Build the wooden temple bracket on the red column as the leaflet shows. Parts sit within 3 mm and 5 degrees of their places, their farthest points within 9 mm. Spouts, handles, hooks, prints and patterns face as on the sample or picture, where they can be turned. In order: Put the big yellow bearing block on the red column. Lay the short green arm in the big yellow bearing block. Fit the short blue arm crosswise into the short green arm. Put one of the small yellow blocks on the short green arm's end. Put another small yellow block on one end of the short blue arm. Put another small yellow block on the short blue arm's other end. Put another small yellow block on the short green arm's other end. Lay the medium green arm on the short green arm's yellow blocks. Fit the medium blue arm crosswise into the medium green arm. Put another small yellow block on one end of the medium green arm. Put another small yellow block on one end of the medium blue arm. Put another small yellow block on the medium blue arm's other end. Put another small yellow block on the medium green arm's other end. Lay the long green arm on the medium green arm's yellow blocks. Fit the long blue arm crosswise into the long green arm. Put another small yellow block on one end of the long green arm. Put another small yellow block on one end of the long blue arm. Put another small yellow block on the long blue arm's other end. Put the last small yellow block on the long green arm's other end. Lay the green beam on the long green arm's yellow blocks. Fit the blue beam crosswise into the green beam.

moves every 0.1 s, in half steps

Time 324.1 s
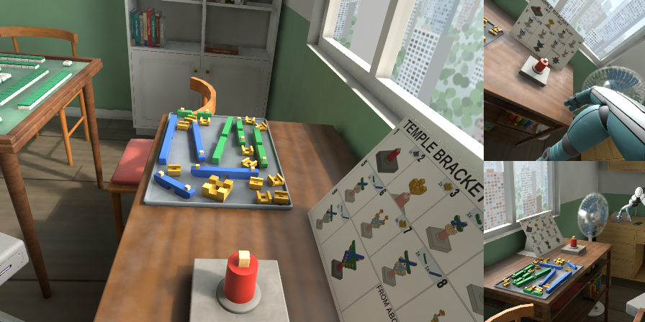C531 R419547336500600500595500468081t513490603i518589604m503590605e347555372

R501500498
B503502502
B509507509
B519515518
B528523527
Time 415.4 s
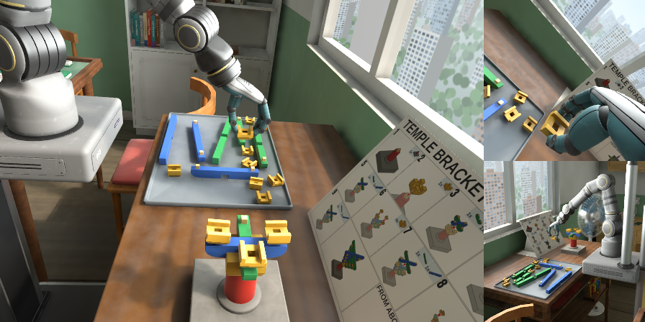C531 R515573413500600500600500504028t513519604i520558606m506559605e425480413

R504474363501498498500
R501476364
R498476365
R498480365
R498482365498500499500
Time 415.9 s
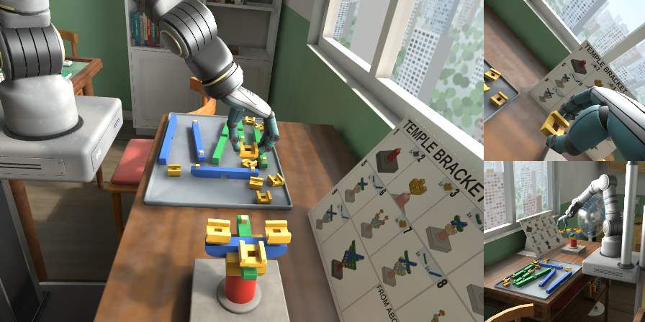C531 R515567381501600500600499505028t513519604i520558606m506559605e426482404

R498488365
R498494369
R499504376
R498518404
R498528432
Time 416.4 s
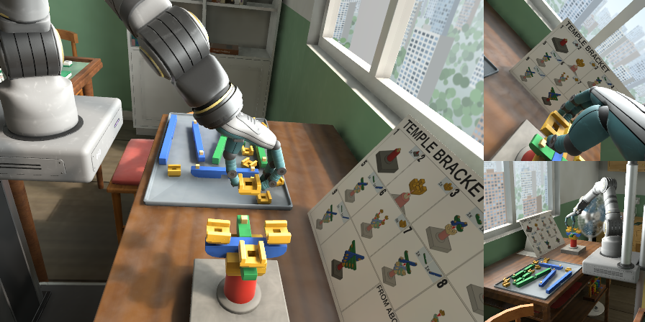C531 R515568355501600500600499505028t513519604i520558606m506559605e430487392

R501524463
hold
hold
R500500500
R500500500501498498500
hold
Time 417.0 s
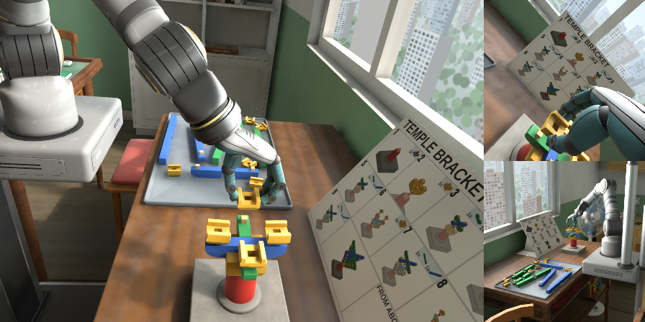C531 R515570352501600500600499505028t513519604i520558606m506559605e432489388

hold
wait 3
R501500503
hold
hold
hold
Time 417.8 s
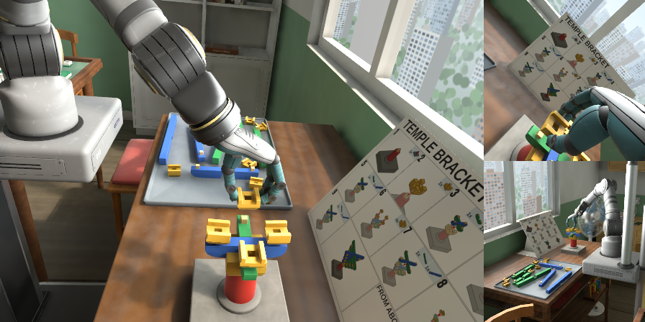C531 R515570352502600500600498506028t513519604i520558606m506559605e431489388

hold
R500512500502500501500
R500526500
R502532501
R502532501502500501500
R502522501
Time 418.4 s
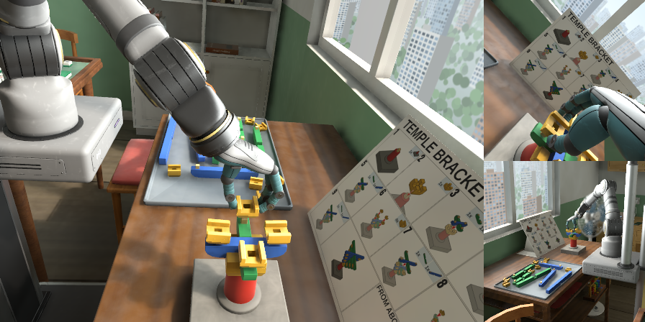C531 R515575352501600501600499506028t513519604i520558606m506559605e432491386

R501516498
R501510498
R500506500
R500504500
Ri500494498m499495499
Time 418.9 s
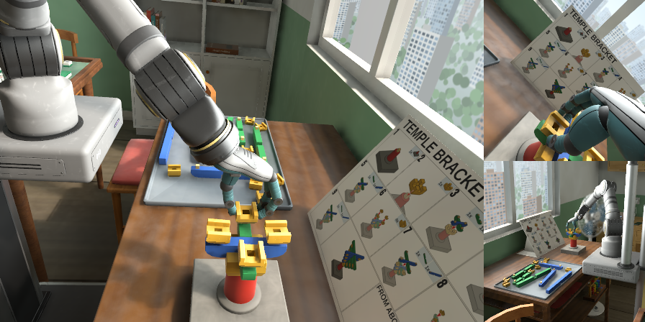C531 R515577352501600502600499506028t513519604i520558606m506559605e433492385

hold
hold
Rt500509498i500495499m500496499
Rt500503500i500498500m500499500
Rt500499500i500501500m500501500
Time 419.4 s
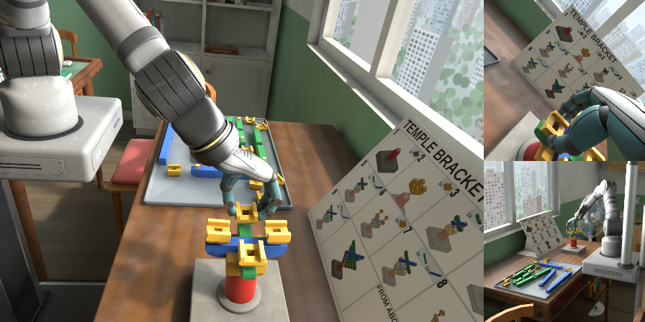C531 R515577352501600502600499506028t512518604i521559605m505559605e433492385

Rt500499500i499501500m500501500
Rt500498500i499502500m500502500
Rt500498500i500503500m500503500
Rt500496500i500504500m500504500
R502498501t500497500i500504500
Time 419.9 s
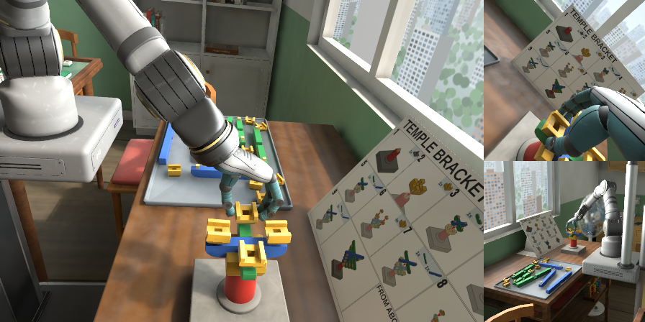C531 R515577352501600502600499506035t512515605i520562605m505563605e433492385

hold
Rm500501500
hold
Rt501500500
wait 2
R500482507
R501466522t500503500i500497500m500497500
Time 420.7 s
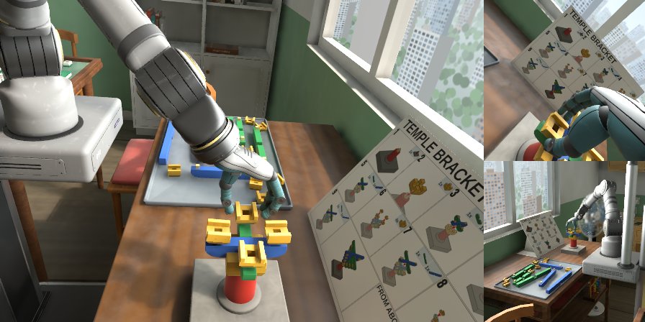C531 R515576353501600502600499506039t513513604i520565605m505565605e433491386

R502460557t500505500i500495500m500495500
R502470592t500505500i500495500m500495500
R503482618t500501500i500499500m500499500
R503490629t500505499i500498500m500497499
R503496634t500501500i500499500m500499500
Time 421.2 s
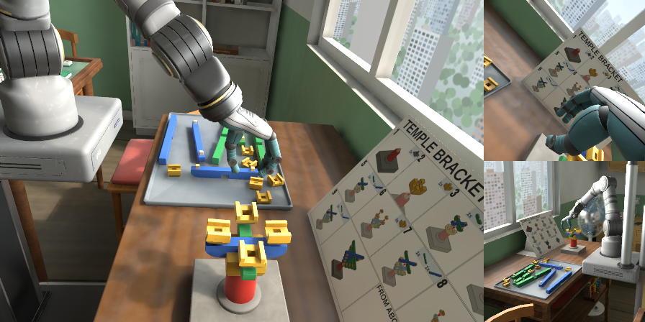C531 R515571374501600501600499506028t513519604i520560605m505559605e429485397

R502498635t500502500m500498500
R503502636499498502500t500506499i500497499m500497499
R503502634t500501500i500499500m500501500
R504502635t500499500i500501500m500501500
R503502634
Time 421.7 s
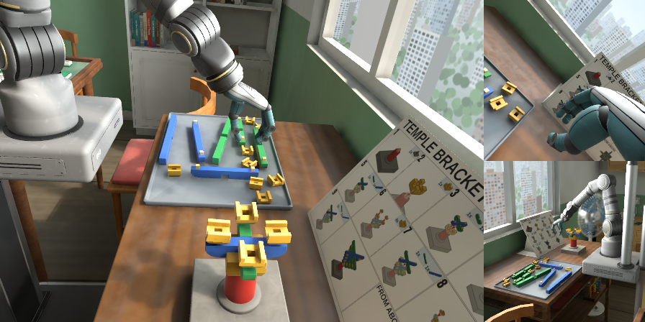C531 R516571403501600500600499507026t513521604i520559605m505559605e426481409

R504504635i500501500
R504504635
R504502635
R503502636
R503502636500500500500
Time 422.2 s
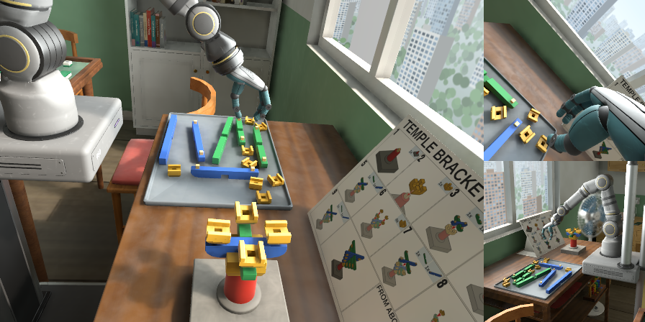C531 R516572432501600501600499507027t513520604i520559605m505559605e426480418

R503504636
R503504636
R503506636500498500500
R502512635
R503520634
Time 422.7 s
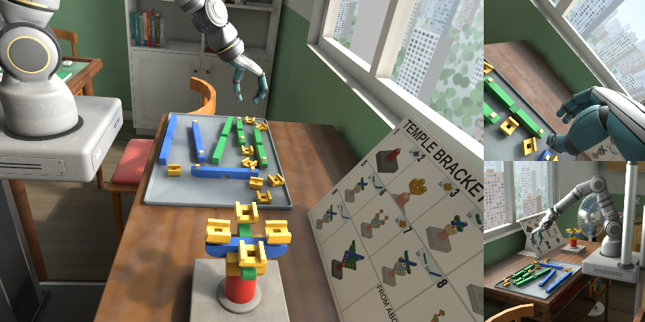C531 R516573461500600500600500508027t513520604i520559605m505559605e431482428

R502532631
R503546625500500500500
R502564615
R502580599
R501596577
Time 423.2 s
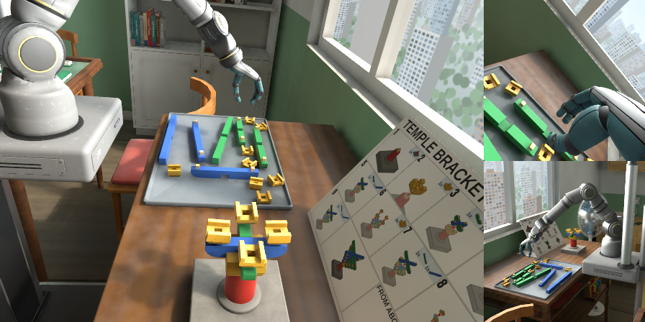C531 R517586487500600499600500508027t513520604i520559605m505559605e438491444

R501602554
R501594531
R501574514
R500544504
hold
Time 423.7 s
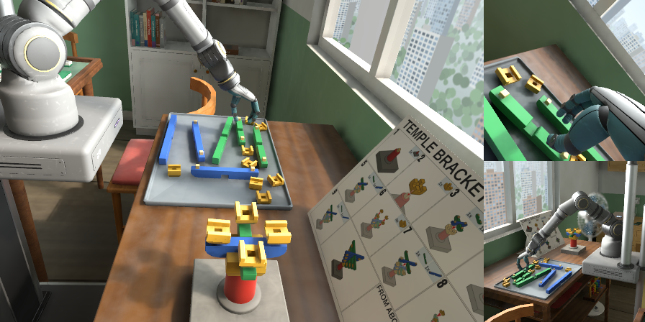C531 R517603493500600500600500508027t513520604i520559605m505559605e442502457

R501504498
hold
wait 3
R500498496
hold
R500498496
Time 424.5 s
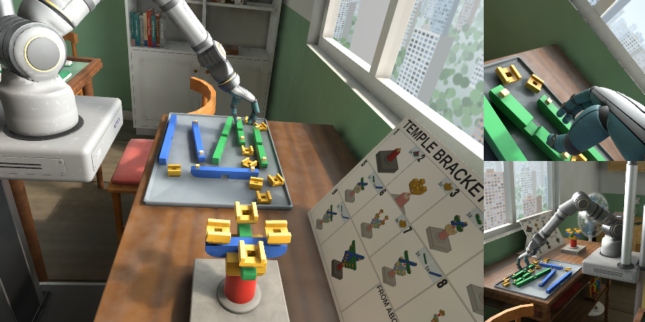C531 R517603492500600500600500508027t513520604i520559605m505559605e442503457

hold
hold
R499516497
R500534496500498500500
R499548497
R499550497t500502500i500498500m500498500
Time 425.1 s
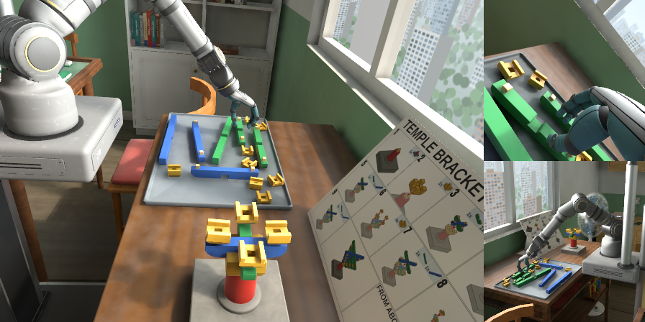C531 R516608492500600500600500509027t513520604i520559605m505559605e442506460

R501540498t500504500i500496500m500496500
R501528498i500496500m500496500
Rt500504500i500496500m500495500
Rt500503500i500496500m500495500
Rt500503500i500496500m500495500
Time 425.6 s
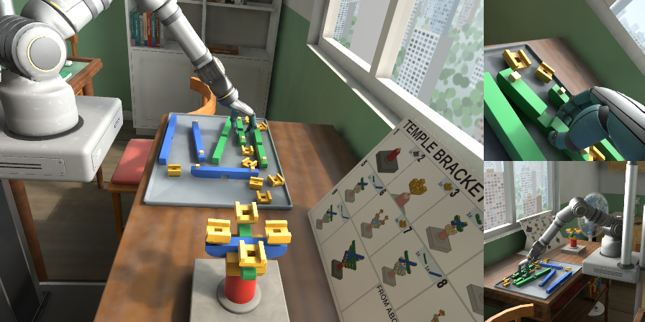C531 R517613492500600500600500509017t513524604i520554605m505553605e442510463

Rt500499500i500496500m500501500
Ri500495500m500501500
R499496497t500506499i500499500m500497499
R499476497t501513497i499497499m500493498e504480481
R500450496t501518494i499495497m500491496
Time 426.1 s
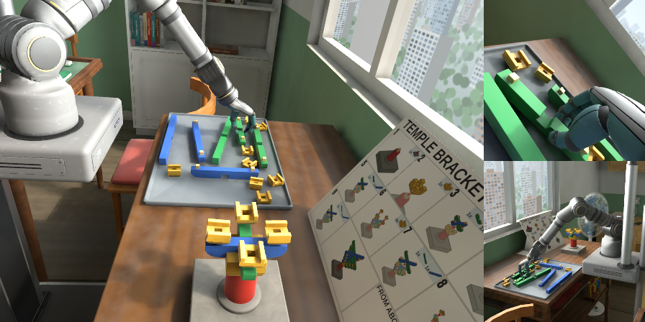C531 R516613492500600500600500509015t513525604i520552606m505552605e442509463

R501416487t501516495i499493497m500492497
R502392478t501516495i499492497m499491497
R500380456
R500382437
R500396414
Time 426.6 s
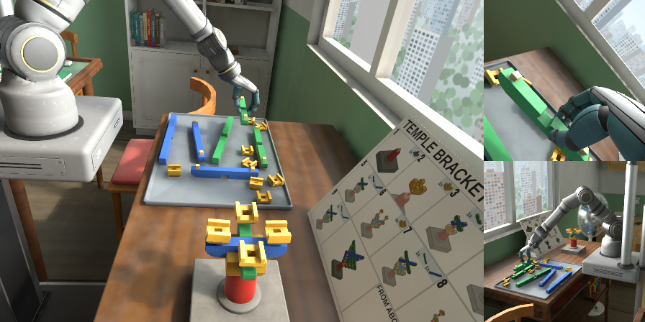C531 R517594487500600500600500509013t513526604i520552605m505551605e440494448

R499410395
R499430379502500501500
R500444370
R498460365
R499470363
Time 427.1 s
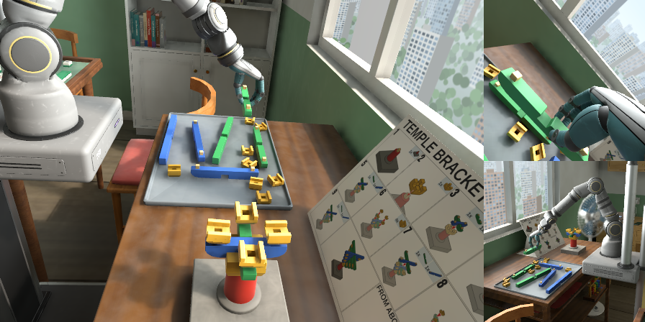C531 R517576461500600501600499509013t513526604i520551605m505551606e432483430

R499480360
R500484361
R501486359
R500488358499498502500
R501488357
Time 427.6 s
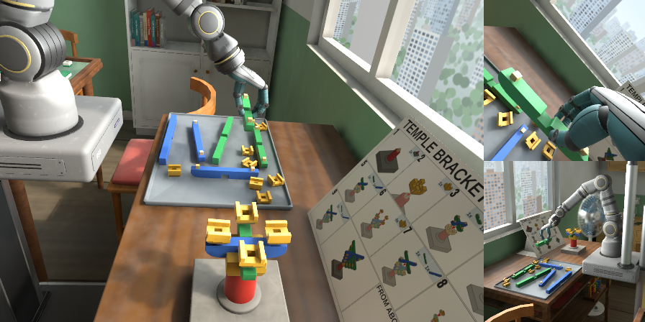C531 R516573434500600501600500509013t513526604i520551605m505551606e427481417

R501486357
R501486357500500500500
R499486356
R499486356
R499486356
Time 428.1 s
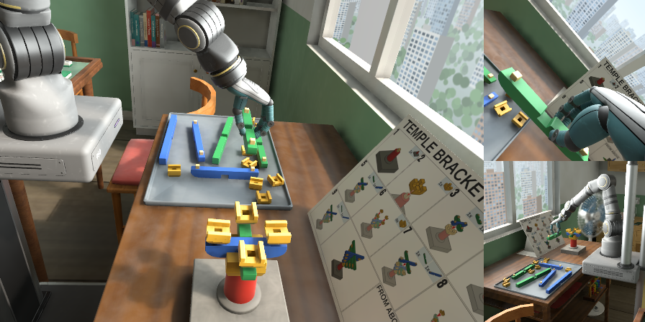C531 R516570401500600501600500509013t513526604i520551605m505551606e426481408

R500488358
R500488358
R499488360
R499488360
R499490360
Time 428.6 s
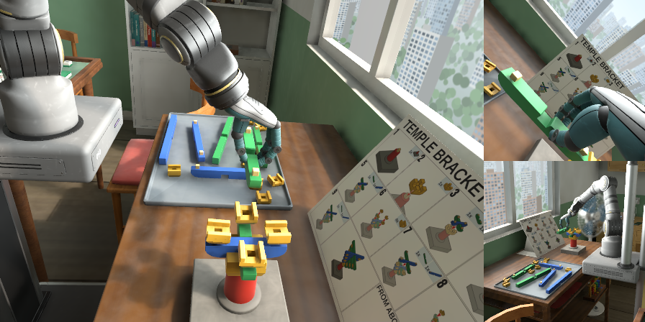C531 R517567371500600501600500510013t513526604i520551605m505551606e429485396

R499490360e514538429
R499492363
R499494372
R498500392
R498504420
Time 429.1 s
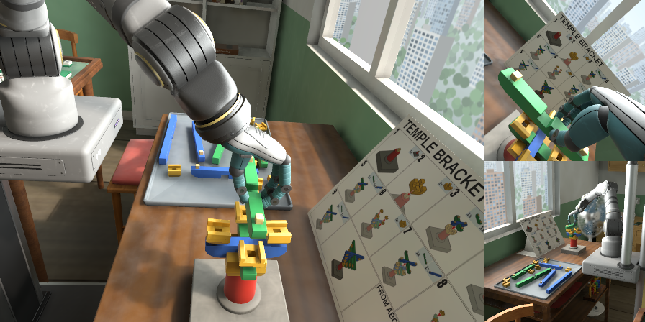C531 R516565345499600501600500510013t513526604i520551605m505551606e432494382

R500504453
hold
hold
hold
hold
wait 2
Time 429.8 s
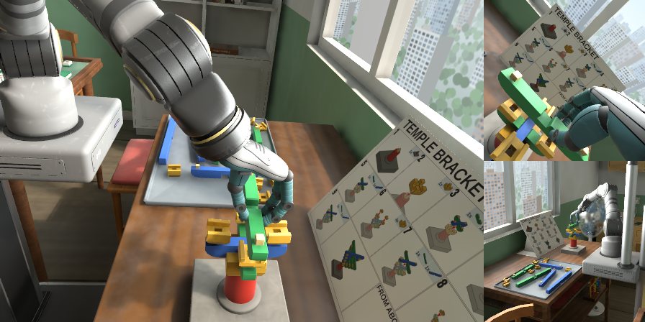C531 R516566337500600500600500509013t513526604i520551605m505551606e433497379

R502500504m500491496
hold
hold
hold
hold
R500508500499498497500
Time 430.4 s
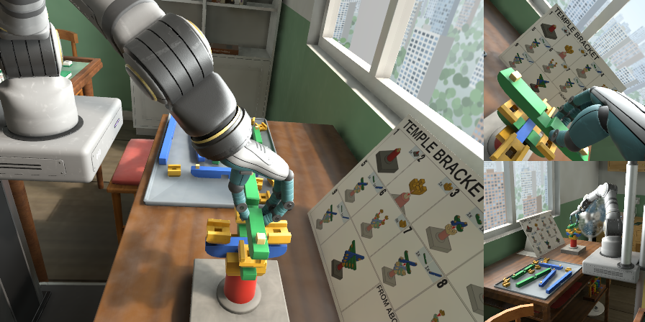C531 R517566337500600500600500509013t513526604i520551605m505551605e433497379

R499516502499498495500
R497522501499498495500
R500520500
R500518500
R502516501
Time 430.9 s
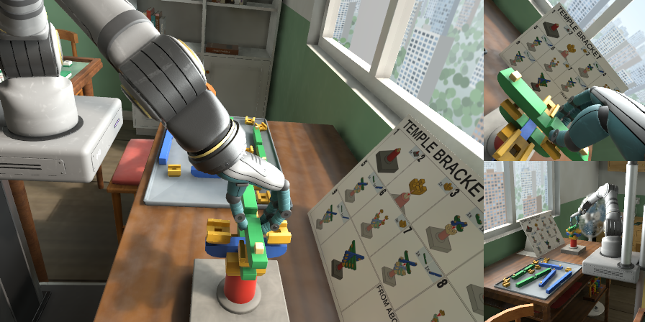C531 R516570337502600500599498511013t513526604i520551605m505551605e432497377

hold
hold
hold
hold
R500506500498502499500t502523491i498489496m499487493
R500512500497504501500t502525490i498488496m499486493
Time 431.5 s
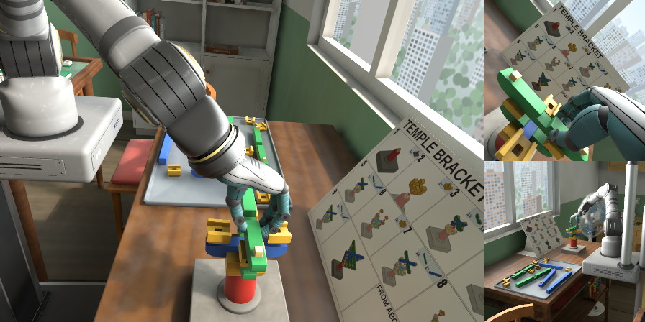C531 R516571337502600500599498511013t513526604i520551605m505551605e433498377

R500516500t502526490
R500518500t502526489m499486493
R500518500
R500522500
R502520501
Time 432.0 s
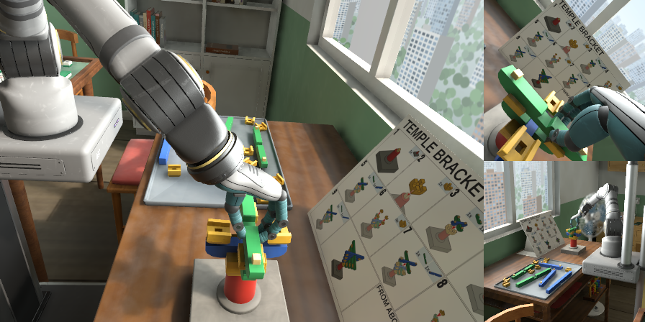C531 R516574337502600498600498509012t513526604i521551605m506550605e433498377

R501518503
hold
hold
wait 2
R502504501500500500500
R502500501t502520493i498491497m499489495
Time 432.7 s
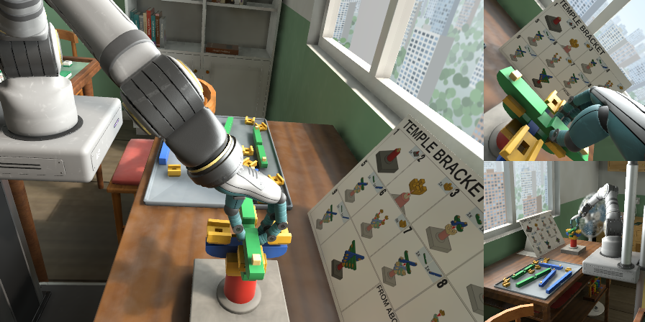C531 R516575337503600498600498509012t513526604i521551605m506550605e433498377

R502498501t501507498i499497499m500496498
Rt500499500i500501500m500501500
Rt500499500i500501500m500501500
Rt500499500i500502500m500502500
Rt500499500i500502500m500502500
Rt500496500i500505500m500506500
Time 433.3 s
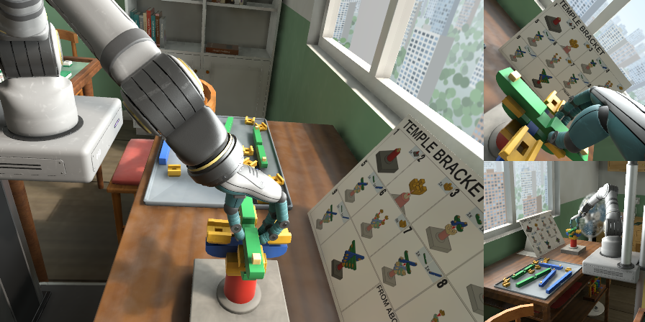C531 R516575337503600498600498509017t513523604i520553605m506553605e433498377

Rm499505500
hold
Rt499500500
Rt500501500
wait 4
R501500498
hold
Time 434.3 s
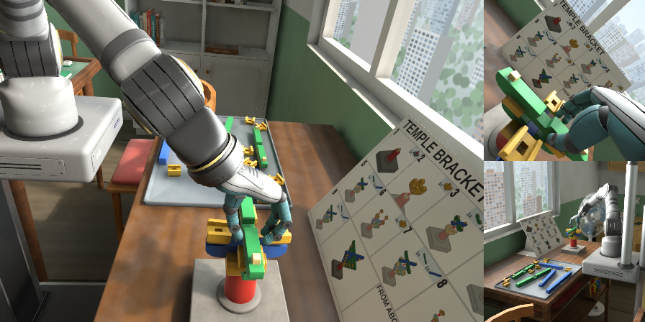C531 R516575337503600498600498509025t513521604i520557605m505558605e433498377

hold
R500500500
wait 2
R501478503
R501458510500502500500t500499500i500502500m500501500
R508444537500512500500
R515448569500524500500
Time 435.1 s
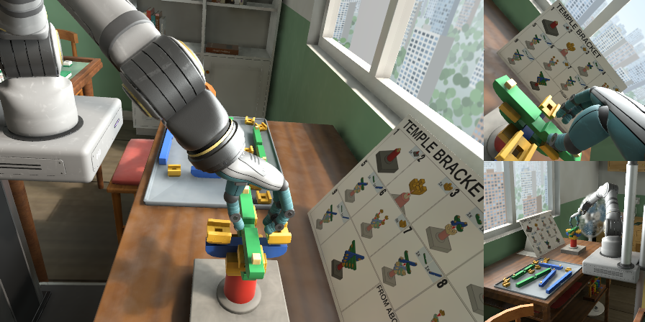C531 R516569338503600498600498507026t513520604i520559605m505559605e432495380

R523470599500536500500
R526494617502542501500
R525516624502548501500
R522526624502550501500
R517528621500552500500
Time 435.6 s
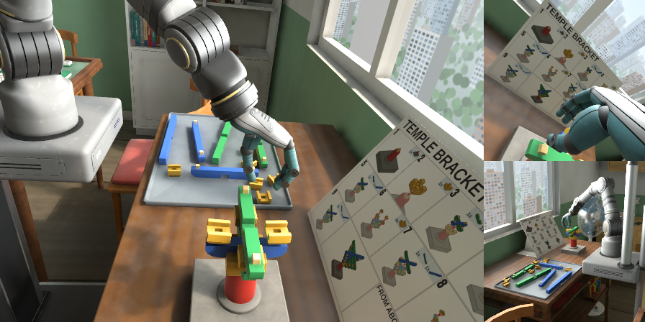C531 R521568362501600498597498476027t513520604i520559605m505559605e433486399

R510528617500552500500e520486600
R503526618500552500500e514492599
R498526617502554501500e510498597
R490526619500556500500e509504596
R485524621501558498500e504508593
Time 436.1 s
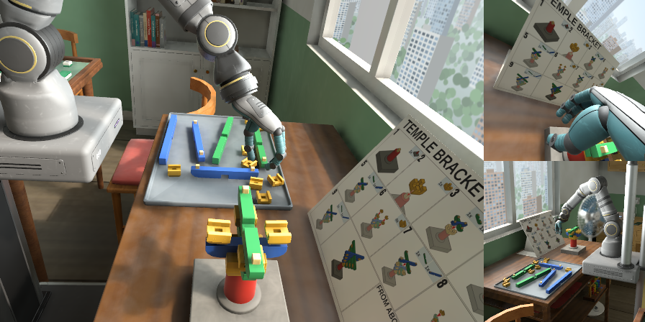C531 R521575387499600499581500441027t513520604i520559605m505559605e436484420

R476524623499560497500e501510584
R469524623499560497500
R465528623500560500500
R463534622500558500500
R461542618502556501500
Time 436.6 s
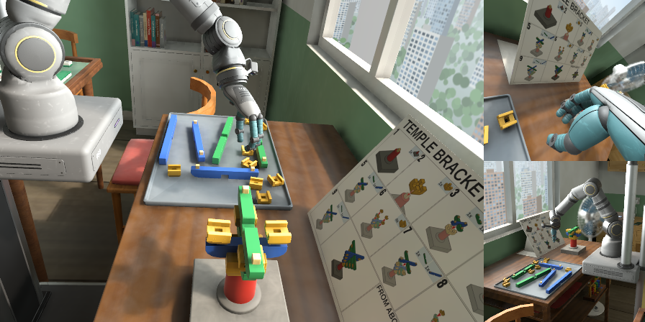C531 R515580411500600499551499414027t513520604i520559605m505559605e437487436

R461554614503552499500
R465568600503548499500
R470582582502544501500
R480584558502536501500
R487576534500528500500
